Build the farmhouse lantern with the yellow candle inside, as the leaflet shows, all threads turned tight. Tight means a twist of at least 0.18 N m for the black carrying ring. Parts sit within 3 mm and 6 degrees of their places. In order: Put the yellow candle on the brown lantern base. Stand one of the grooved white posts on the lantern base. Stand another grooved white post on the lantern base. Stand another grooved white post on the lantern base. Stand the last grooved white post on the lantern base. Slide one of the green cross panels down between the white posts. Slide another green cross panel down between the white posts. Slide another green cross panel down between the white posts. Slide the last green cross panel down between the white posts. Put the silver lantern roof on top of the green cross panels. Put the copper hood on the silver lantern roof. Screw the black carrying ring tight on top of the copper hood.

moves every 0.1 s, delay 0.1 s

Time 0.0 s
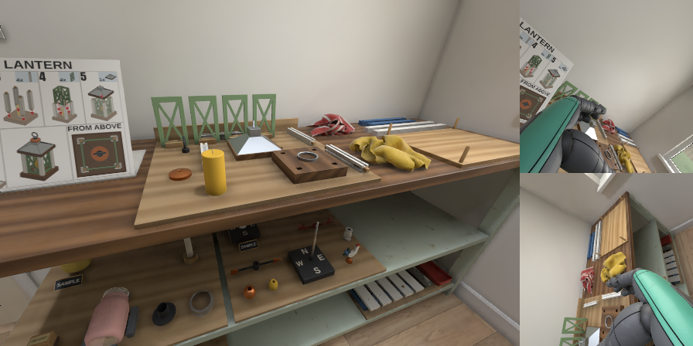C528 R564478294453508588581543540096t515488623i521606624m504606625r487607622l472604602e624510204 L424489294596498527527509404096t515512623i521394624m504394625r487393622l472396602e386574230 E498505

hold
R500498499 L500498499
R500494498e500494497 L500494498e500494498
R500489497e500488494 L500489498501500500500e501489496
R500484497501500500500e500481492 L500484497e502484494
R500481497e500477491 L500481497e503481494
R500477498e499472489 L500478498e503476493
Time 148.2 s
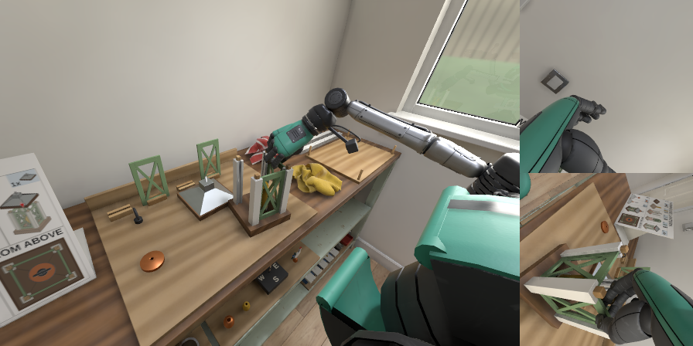C534 R518576379478585548418511443002t517540624i522558624m504556621r490540566l478539560e599541309 L375498252555498584583509445096t515512623i521394624m504394625r487393622l472396602e402576171 E456530

R488458505496504497500t500499500i500503500m500503500
R475453511492507493500t500498500i500503500m500503500
R457465517491511491500t499491500i500506501m501507502
R444484519492514490500t499490500i501505501m501507503
R437500518495516491500i501503501m502505503e446478532
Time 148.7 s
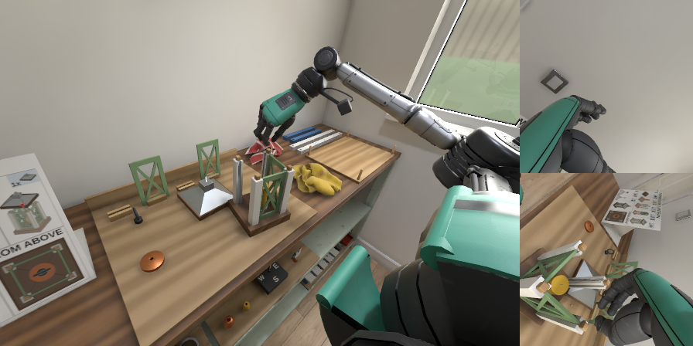C534 R509558383489590542414513450010t516537624i522562624m504560621r490540566l478539560e588535321 L375498252555498584583509446096t515512623i521394624m504394625r487393622l472396602e401576171 E456530

R436507515498518492500t499495501i501501501m502502502
R436510511501519494500i501501501
R436514508503520495500
R435515505506522496500m500501501
R435515502507524497500e446487507
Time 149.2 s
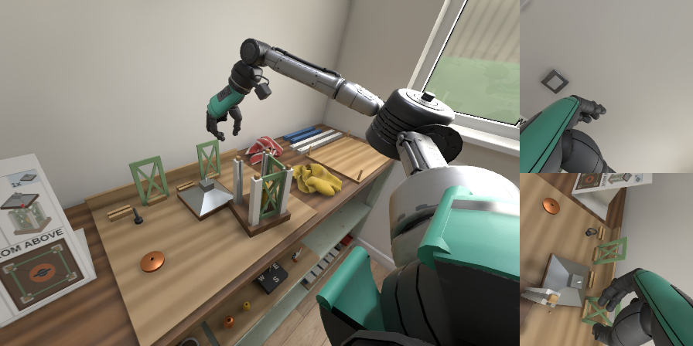C534 R478561390514592537405523478023t515527625i524566626m506566625r490540566l478539560e560526334 L375498252555498584583509446096t515512623i521394624m504394625r487393622l472396602e402577171 E456530

R436513499509525499500
R438511496511526500500
R441510492511526502500
R445509490512526503500
R449507489512526504500e442495486
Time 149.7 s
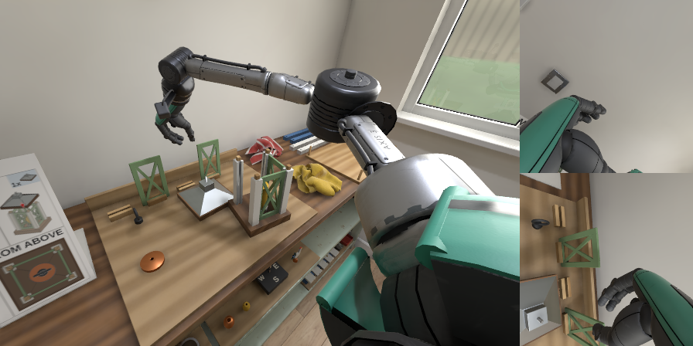C534 R447567389533586539406526524024t515527625i524566626m506567626r490540566l478539560e532521335 L375498252555498584583509446096t515512623i521394624m504394625r487393622l472396602e402577171 E456530

R453506488512526505500e442497480
R458504487512526506500
R463505486512525506500
R472507488509517504500
R481509491505509502500
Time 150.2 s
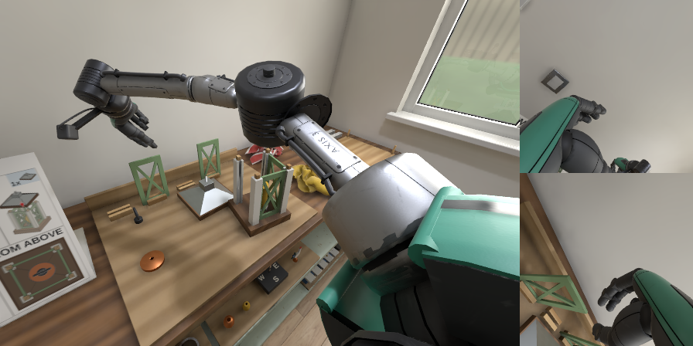C534 R425569383544582537426509567024t515527625i524566626m506567626r490540566l478539560e503521325 L375498252555498584583509446096t515512623i521394624m504394625r487393622l472396602e402576171 E456530

R492506496
R498502499501501501500
hold
hold
R502509501
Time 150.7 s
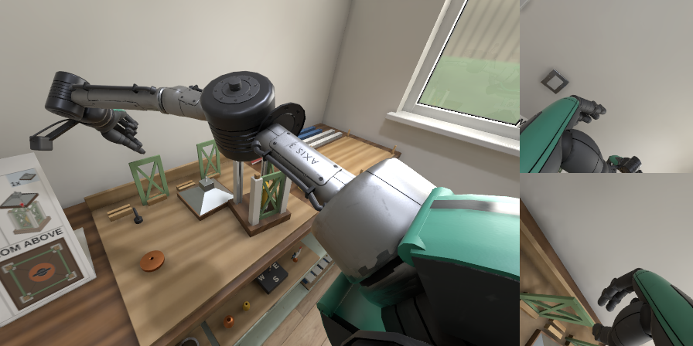C534 R419571380545581537432504573024t515527625i524566626m506567626r490540566l478539560e496524320 L375498252555498584583509445096t515512623i521394624m504394625r487393622l472396602e402576171 E456530

R503518503500499500500
R504524503
R503523503500499500500
R502518502
R501512501
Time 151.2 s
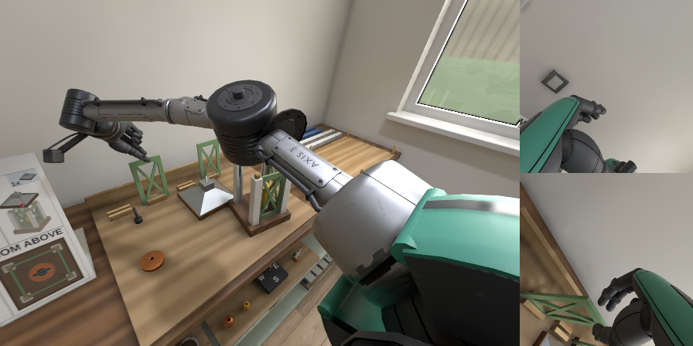C534 R421580381545581537431504572024t515527625i524566626m506567626r490540566l478539560e497527322 L375498252555498584583509445096t515512623i521394624m504394625r487393622l472396602e402576171 E456530

R501505500
hold
hold
hold
Rt501510499i498497500m498495500
Rt501512498i498493498m498493497
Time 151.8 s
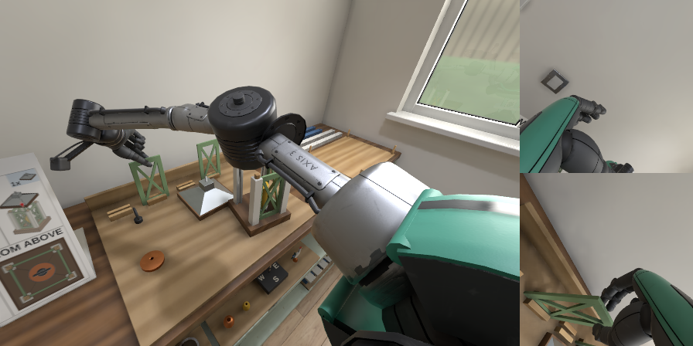C534 R421583382544581538431504572024t515527625i524566626m506567626r490540566l478539560e498529323 L375498252555498584583509445096t515512623i521394624m504394625r487393622l472396602e402576171 E456530

Rt501512498i498493498m498493497
Rt502512498i499493498m500493497
Rt502511498i499493498m500493497
Rt502511497i500493497m500493496
Rt502514494i500493497
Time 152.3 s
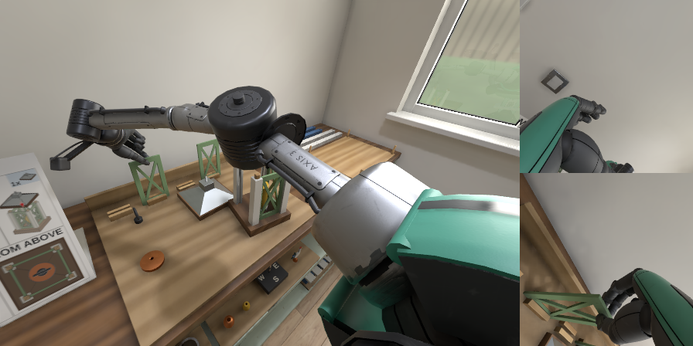C534 R421583382544581538431504572002t517541623i521558624m504558623r490540566l478539560e498529323 L375498252555498584583509445096t515512623i521394624m504394625r487393622l472396602e402576171 E456530

Rt501516493m500494497
Rt501517493
Rt501517492
Rt501517492
Rt500517492
R500497500
R500486499501499500500e502491500
R503473499501496500500e511480503
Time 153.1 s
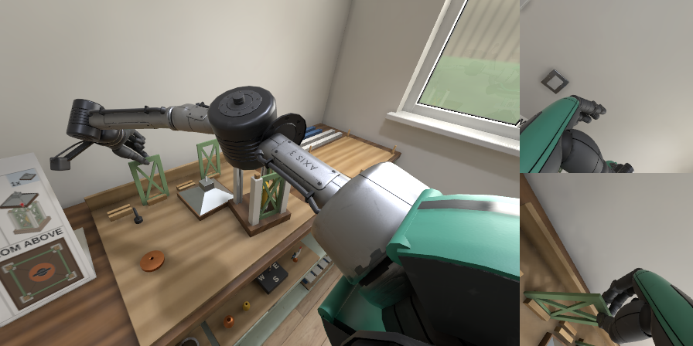C534 R421583381545581538431505572001t516543623i522558623m503559622r490540566l478539560e498529323 L375498252555498584583509445096t515512623i521394624m504394625r487393622l472396602e402576171 E456530

R513465498503488501500e534472516
R525464496504480502500
R537464494505474503500
R547462493505472502500
R554463490504471501500
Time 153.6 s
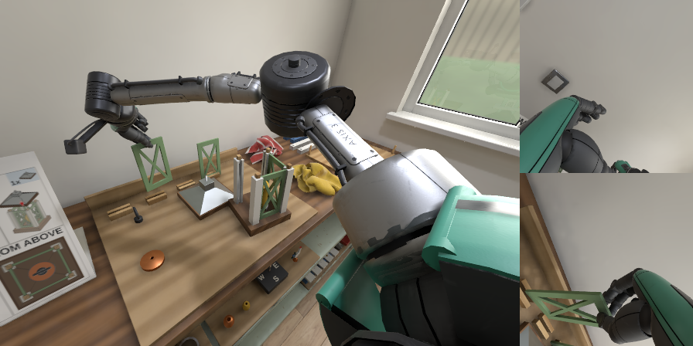C534 R429567380531579552415499553000t516543622i522559624m503558622r490540566l478539560e519516331 L375498252555498584583509445096t515512623i521394624m504394625r487393622l472396602e402576171 E456530

R557463489504472500500e592499503
R558464489503472500500e587506494
R559465490502473499500
R559467490501473498500
R559467490500474498500
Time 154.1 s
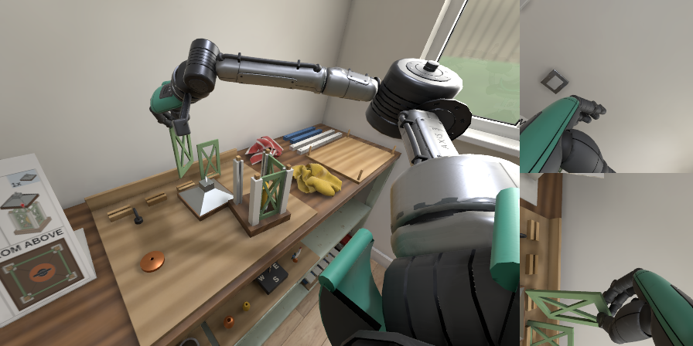C534 R456549376501575566400496506000t516543622i522559624m503558622r490540566l478539560e563517332 L375498252555498584583509445096t515512623i521394624m504394625r487393622l472396602e402577171 E456530

R559467489499474498500
R559467488498475498500
R559469487495474497500
R559473486493474497500
R546486488493479498500
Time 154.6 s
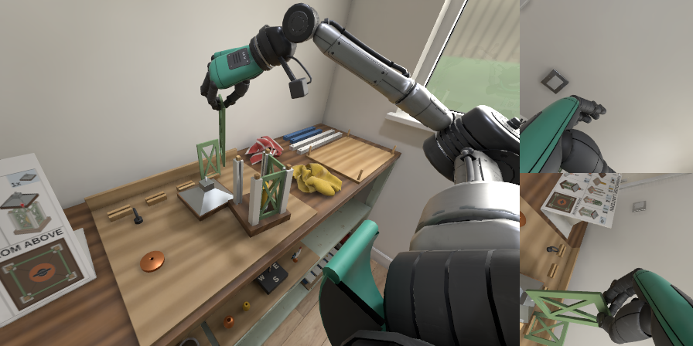C534 R485533370475577559407498462000t516543622i522559624m503558622r490540566l478539560e586530322 L375498252555498584583509445096t515512623i521394624m504394625r487393622l472396602e402576171 E456530

R528502492495488498500
R513509497497495498500
R504506499499498499500
hold
hold
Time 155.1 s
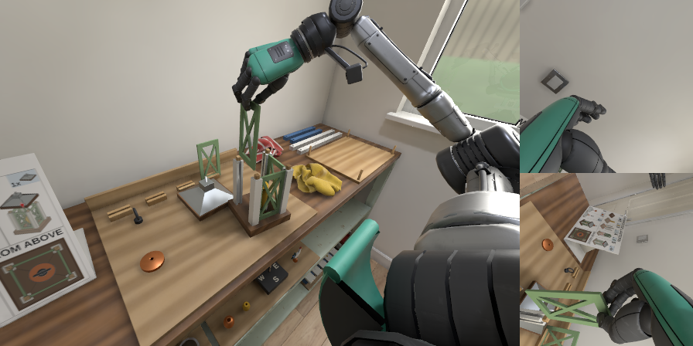C534 R498531366465581547417497444000t516543622i522559624m503558622r490540566l478539560e591535319 L375498252555498584583509445096t515512623i521394624m504394625r487393622l472396602e402576171 E456530

R500503501499499499500
R500507502499497498500
R500509502
R500508501
R501505500
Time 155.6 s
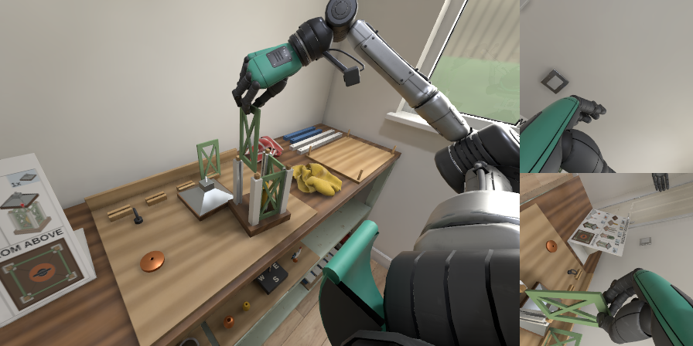C534 R498534366465582546419498442000t516543622i522559624m503558622r490540566l478539560e590534319 L375498252555498584583509445096t515512623i521394624m504394625r487393622l472396602e402576171 E456530

hold
R500500499
hold
hold
R500502500500499500500
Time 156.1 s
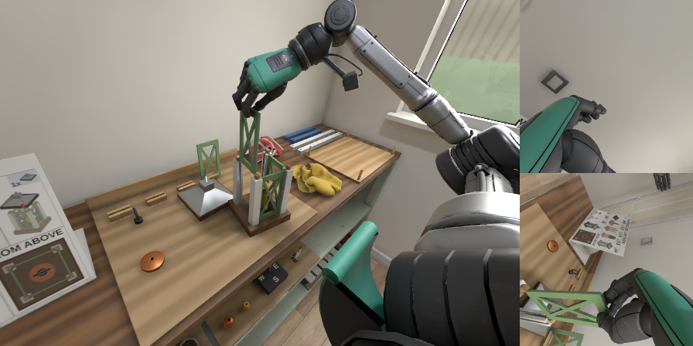C534 R498535366465582546419498442000t516543622i522559624m503558622r490540566l478539560e591535319 L375498252555498584583509445096t515512623i521394624m504394625r487393622l472396602e402576171 E456530

R499503500
R499505500
R500505500
R500505500
R500504500
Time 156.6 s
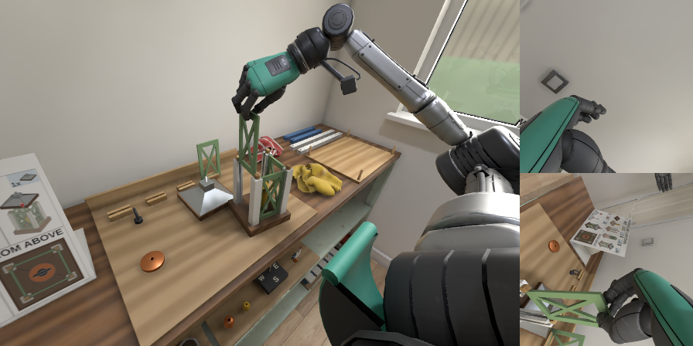C534 R497537366465582545419498441000t516543622i522559624m503558622r490540566l478539560e591535318 L375498252555498584583509445096t515512623i521394624m504394625r487393622l472396602e402576171 E456530

hold
hold
hold
R500510499
R501521499
